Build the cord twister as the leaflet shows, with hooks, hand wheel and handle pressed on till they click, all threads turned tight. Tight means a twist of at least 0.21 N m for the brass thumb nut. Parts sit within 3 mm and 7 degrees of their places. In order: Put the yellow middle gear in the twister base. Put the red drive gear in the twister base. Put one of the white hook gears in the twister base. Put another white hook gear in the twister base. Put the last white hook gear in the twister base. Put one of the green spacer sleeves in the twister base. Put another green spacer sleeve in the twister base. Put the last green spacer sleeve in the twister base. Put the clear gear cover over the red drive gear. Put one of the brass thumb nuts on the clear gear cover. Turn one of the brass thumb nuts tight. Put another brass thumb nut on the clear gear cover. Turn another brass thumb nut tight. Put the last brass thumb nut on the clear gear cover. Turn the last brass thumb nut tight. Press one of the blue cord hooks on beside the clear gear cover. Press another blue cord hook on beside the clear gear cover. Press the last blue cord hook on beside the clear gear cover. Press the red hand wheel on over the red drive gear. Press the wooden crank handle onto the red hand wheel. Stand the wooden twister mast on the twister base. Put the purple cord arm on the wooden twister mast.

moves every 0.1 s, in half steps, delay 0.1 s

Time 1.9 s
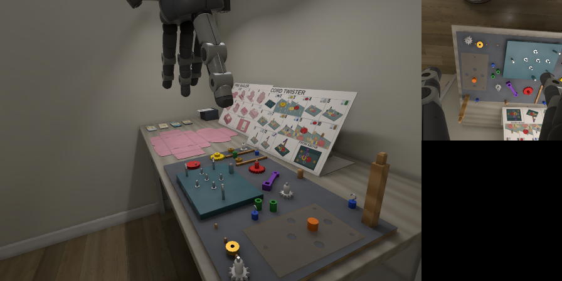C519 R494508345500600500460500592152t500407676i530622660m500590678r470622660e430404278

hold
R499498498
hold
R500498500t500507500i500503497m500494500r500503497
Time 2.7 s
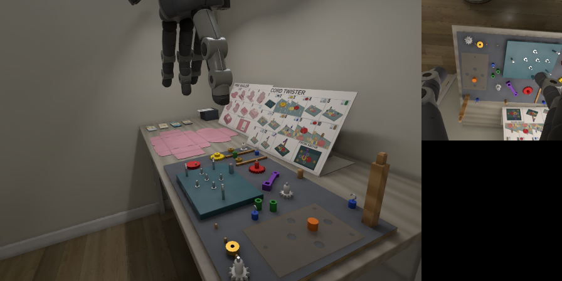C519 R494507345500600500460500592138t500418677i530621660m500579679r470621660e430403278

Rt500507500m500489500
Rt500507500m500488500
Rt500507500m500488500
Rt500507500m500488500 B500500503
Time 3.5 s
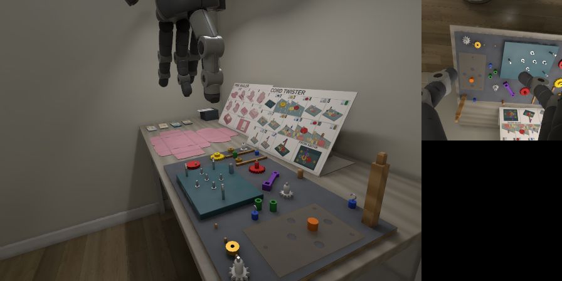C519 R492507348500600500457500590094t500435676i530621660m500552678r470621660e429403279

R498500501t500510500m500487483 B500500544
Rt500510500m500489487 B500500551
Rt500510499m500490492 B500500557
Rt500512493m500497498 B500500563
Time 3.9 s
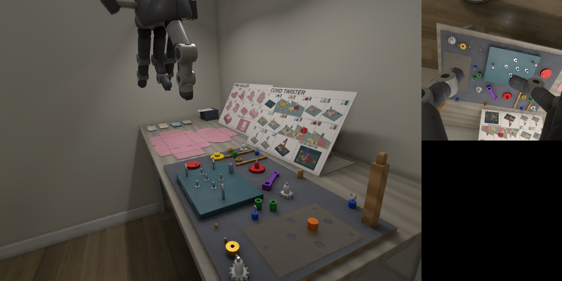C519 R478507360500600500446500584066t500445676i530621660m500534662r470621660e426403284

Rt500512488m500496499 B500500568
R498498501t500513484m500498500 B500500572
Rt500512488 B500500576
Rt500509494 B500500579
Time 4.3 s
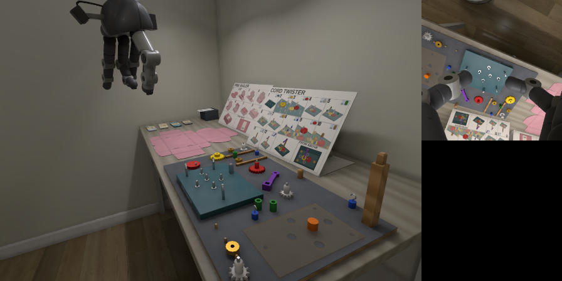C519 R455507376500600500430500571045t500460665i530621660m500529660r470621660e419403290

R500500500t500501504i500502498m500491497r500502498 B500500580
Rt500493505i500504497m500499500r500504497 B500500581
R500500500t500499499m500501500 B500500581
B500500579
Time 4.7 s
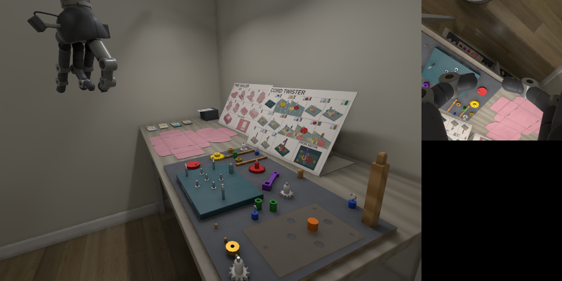C519 R423507388500600500415500552035t500465662i530621661m500524659r470621661e410403296

B500500577
Rt500502498 B500500574
Rt500503499 B500500571
B500500566
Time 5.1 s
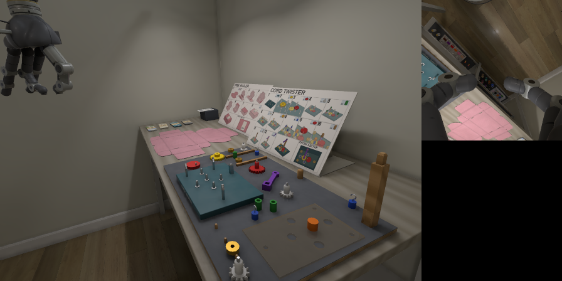C519 R391507391500600500405500530038t500467658i530624657m500528660r470624657e400403299

Rt500502500 B500500561
R502500499 B500500554
B500500547
B500500540
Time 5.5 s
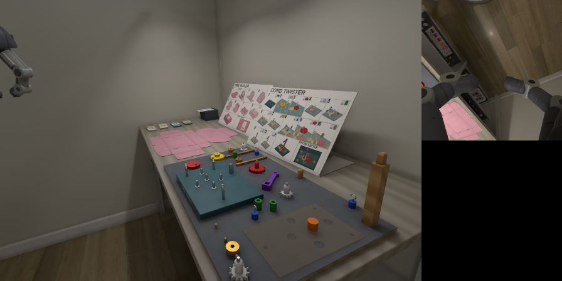C519 R365507389500600500401500512035t500469658i530625657m500528660r470625657e391403300

B500500532
R502500501 B500500524
B500500515
R504500501 B500500507
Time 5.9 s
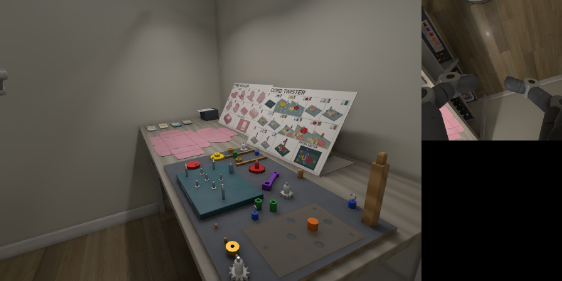C519 R352507385500600500400500501035t500469658i530625657m500528660r470625657e386403299

B504500501
B514500500
B526500500
B536500500
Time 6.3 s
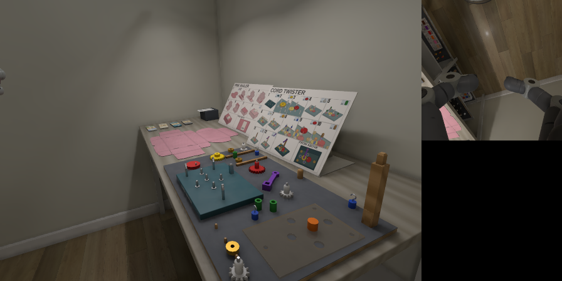C519 R350506387500600500400500500035t500469658i530625657m500528660r470625657e386403302

B545500500
B553500500
B559500500
B563500500
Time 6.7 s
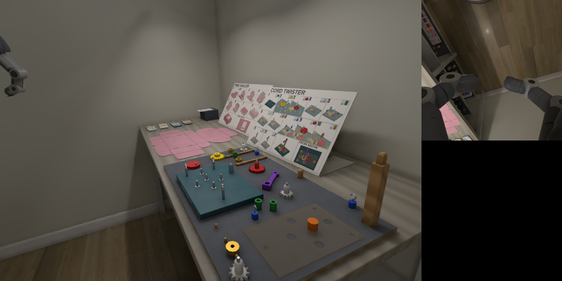C519 R350507406500600500400500500035t500469658i530625657m500528660r470625657e386403321

B565500500
B565500500
B562500500
B557500500
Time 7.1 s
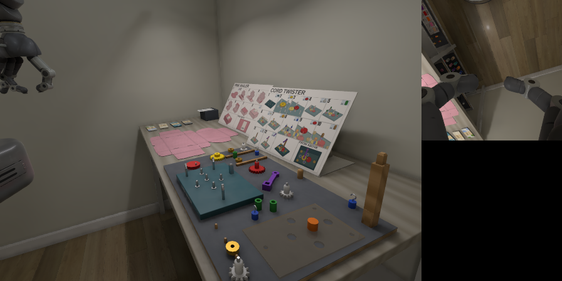C519 R350507435500600500400500500035t500469658i530625657m500528660r470625657e386403349

B551500500
B543500501
B534500501
B523500500
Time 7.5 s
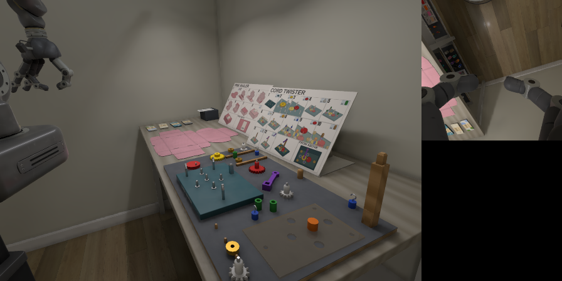C519 R350507458500600500400500500035t500469658i530625657m500528660r470625657e386403372

B512500500
B503500496
R499498496 B499500486
B499500471
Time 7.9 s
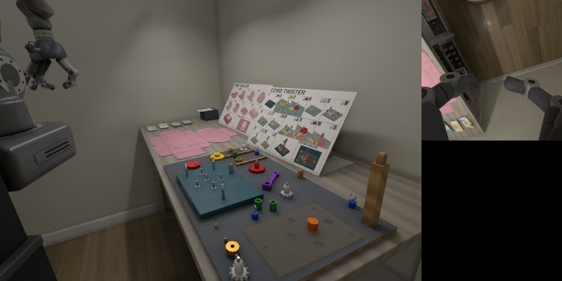C519 R350507464500600500400500500035t500469658i530625657m500528660r470625657e386403379

R502500501 B500500458
R505500503 B500500447
B500500438
B500500432
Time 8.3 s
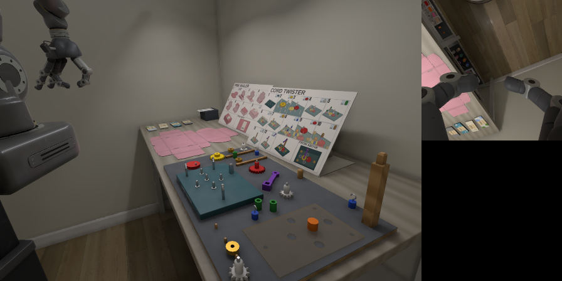C519 R366507468500600500401500512035t500469658i530625657m500528660r470625657e391403379

B500500429
B500500428
R502500499 B500500429
B500500434
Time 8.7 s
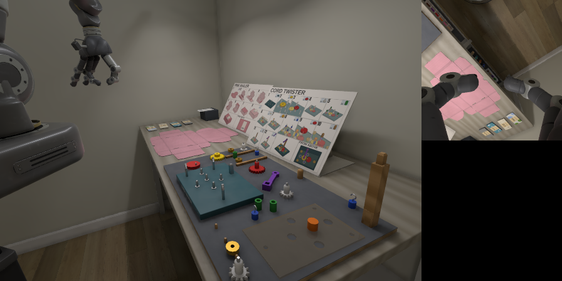C519 R396507471500600500406500533035t500469658i530625657m500528660r470625657e401403378

R500500500 B500500443
B500500453
B500500464
R498500501 B500500477
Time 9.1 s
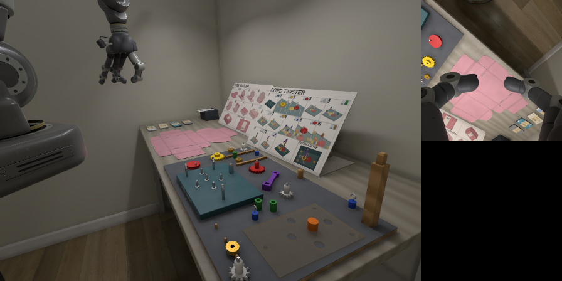C519 R420507468500600500413500549035t500469658i530625657m500528660r470625657e409403376

B500500491
R496500499
hold
hold
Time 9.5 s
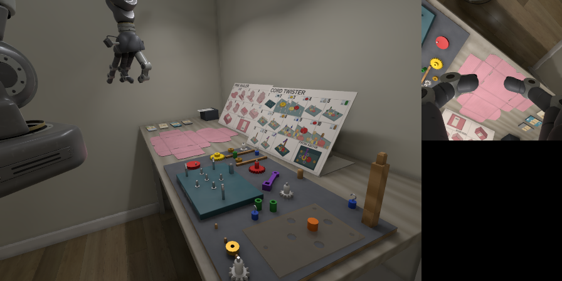C519 R426507466500600500415500553035t500469658i530625657m500528660r470625657e410403375

hold
R508502500500502500500
R518504499500504500500
R535508498500506500500
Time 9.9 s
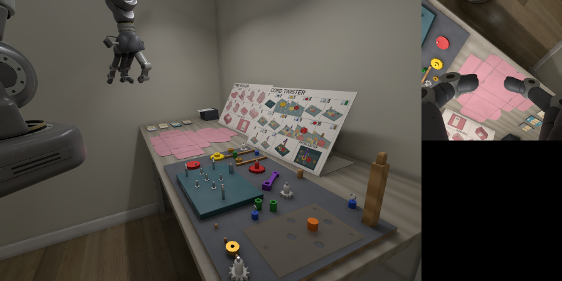C519 R426507466500600500416500554035t500469658i530625657m500528660r470625657e410403375

R553514497500510500500
R572518496500514500500
R586522496500518500500
R596524495500520500500
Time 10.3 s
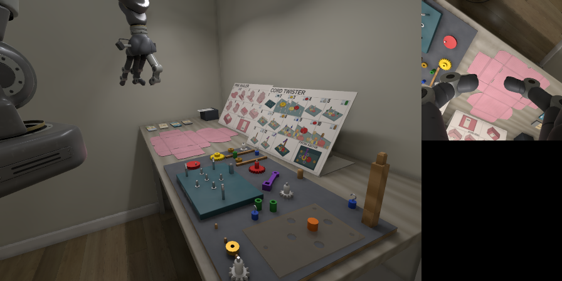C519 R439510466500600500421500561035t500469658i530625657m500528660r470625657e414404377

R600526494500520500500
R600526494502520499500
R598526494502520499500
R601526496499520498500
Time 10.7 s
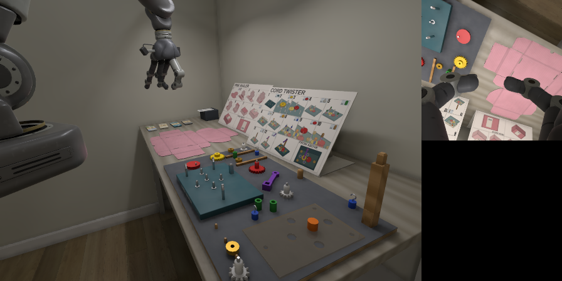C519 R461516465499600500431500573035t500469658i530625657m500528660r470625657e421408382

R601526496499520498500
R598526494501520498500
R594524493502520499500
R584520494500516500500
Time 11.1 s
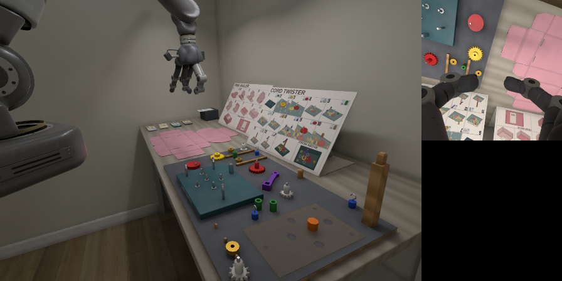C519 R483522464500600500443500582035t500469658i530625657m500528660r470625657e431413388

R570518498499514498500
R551514498501510498500
R532508497501506498500
R514502498
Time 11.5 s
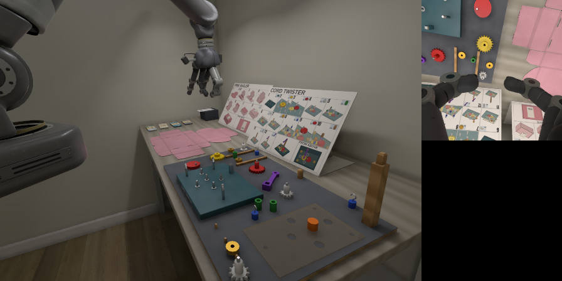C519 R497526463500600500451500587035t500469658i530625657m500528660r470625657e439419392

hold
R498500501500500500500
R500500500
hold
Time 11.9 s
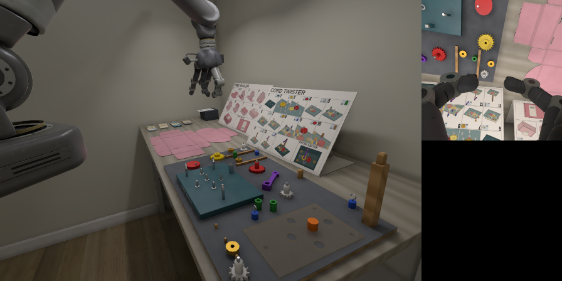C519 R498526463500600500452500588035t500469658i530625657m500528660r470625657e440420393

hold
hold
R499510498
R501522498500502500500
R501540496
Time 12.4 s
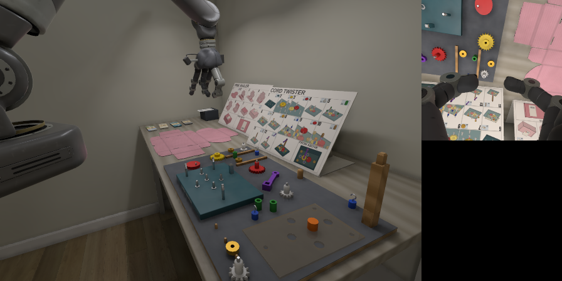C519 R498527463500600500452500588035t500469658i530625657m500528660r470625657e440420393

R502558493500502500500
R502576491502502499500
R504588491502504499500
R503592489
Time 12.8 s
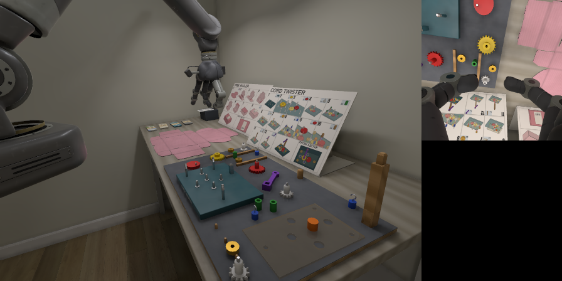C519 R499539462500600500454500589035t500469658i530625657m500528660r470625657e443423395

R503594489500504500500
R501594489
R503592489502504499500
R504578491
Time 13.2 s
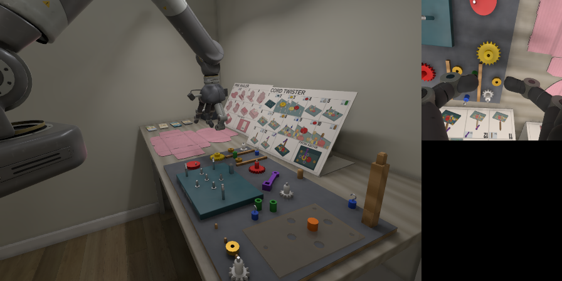C519 R499560459499600500457500590035t500469658i530625657m500528660r470625657e449431400

R502564493501502498500
R501546496
R499530496500502500500
R501512498
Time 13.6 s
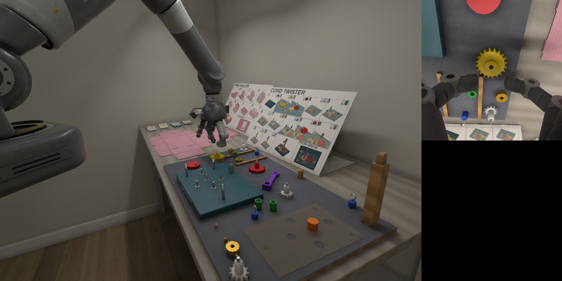C519 R500575458500600500458500591035t500469658i530625657m500528660r470625657e453437404

R501504498
hold
hold
R498508501
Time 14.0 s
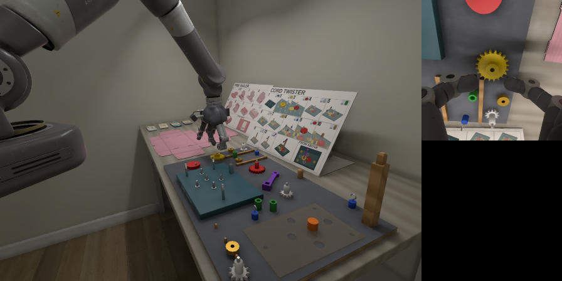C519 R500577458500600500459500591035t500469658i530625657m500528660r470625657e454438404

R496520501
R497532503
R499538502t500504500m500496500
R500534500t500508500m500494500
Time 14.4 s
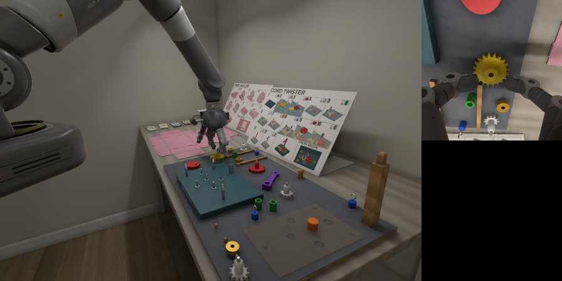C519 R500582458500600500459500591035t500469658i530625657m500528660r470625657e455441405

R500524500t500502499i500498502m500497499r500498502
R500512500t500501500i500500499m500498500r500500499
R500504500t500502500i500500499m500496501r500500499
Ri500501499m500496501r500501499
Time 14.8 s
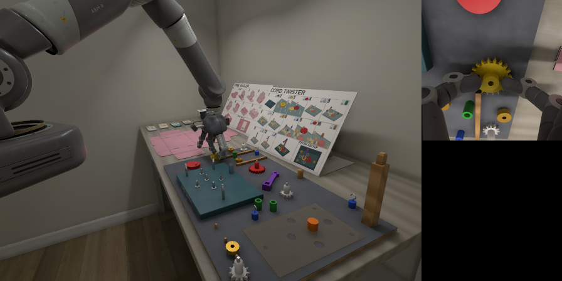C519 R500587458500600500459500591027t500473658i530623658m500523659r470623658e457444407

Rt500504500m500495500
Rt500504500
Rt500500499m500499499
Rt500501499i500497503m500496498r500497503
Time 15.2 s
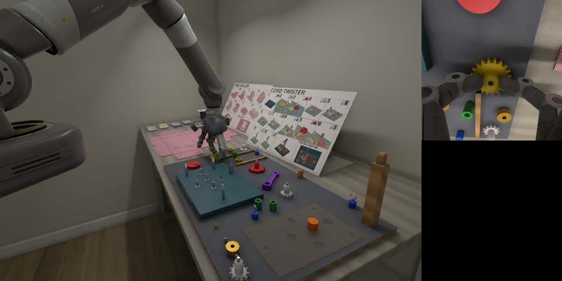C519 R500587458500600500459500591021t500476658i530625657m500520660r470625657e457444407

Rt500501498i500493506m500495497r500493506
Rt500503499i500493506m500494498r500493506
Ri500492506r500492506
Rt500503499i500492506m500496499r500492506
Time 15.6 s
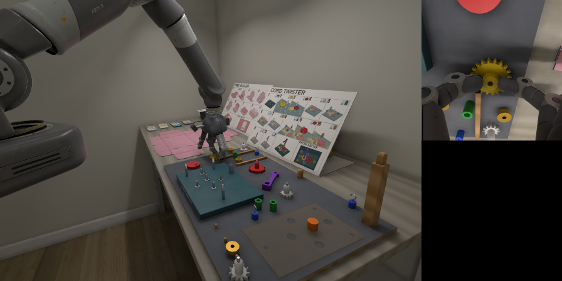C519 R500587458500600500459500591019t500475658i530619662m500518659r470619662e457444407

Ri500492506r500492506
R500494500i500492505r500492505
R500488500i500493505r500493505
R499478498
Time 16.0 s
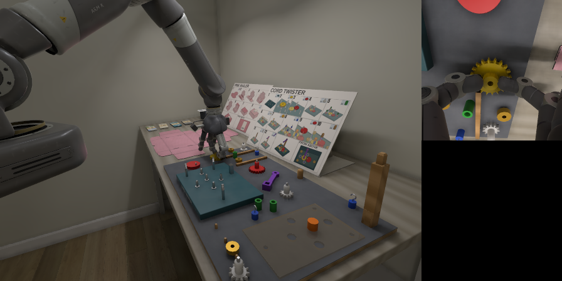C519 R500586458500600500459500591019t500476658i530609669m500519660r470609669e457444407

R498468494t500504498i500495503m500495498r500495503
R496454480500506500500i500499500r500499500
R493442462500512500500
R489440441500518500500t500503499i500499500r500499500
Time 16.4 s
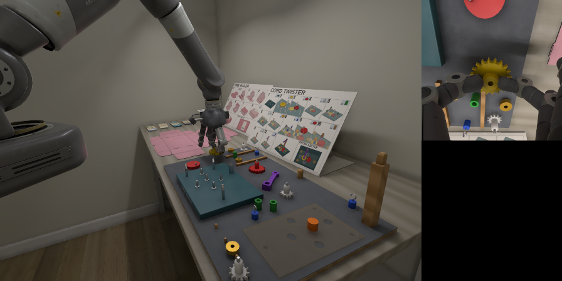C519 R499578455500600500462500592019t500476658i530604672m500519660r470604672e454439404

R485448421500524500500i500496502r500496502
R484462409498526501500
R482472401498528501500
R481480399499530502500e471456456
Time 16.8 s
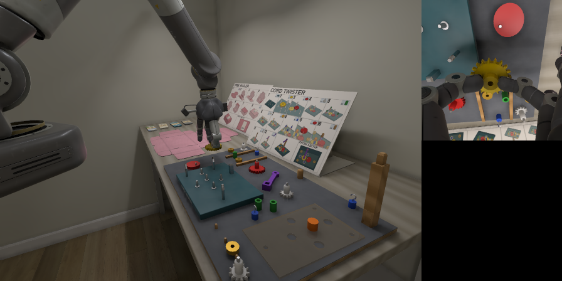C519 R496567437501600501479500598019t500476658i530602673m500519660r470602673e448425393

R481482399499530502500
R482492401498530501500
R483504405498528501500
R485522421498524501500
